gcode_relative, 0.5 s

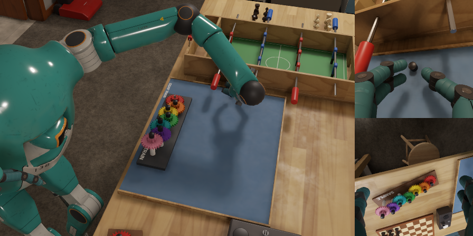R 334 -251 250, 16 23 -96, -17 96 20, 126, tips 0 -75 146, 12 74 147, -12 74 147. L 472 543 52, -45 62 -64, 89 30 -34, 20, tips 0 19 146, 12 -18 146, -12 -18 147. Base. Camera 855 -462 952, -38 61 -70, 85 53 0

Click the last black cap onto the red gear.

T2 G91 G1 X-8.9 Y9.4 Z1.5 A-28.9 B-7.8 C-19.5 S19.6
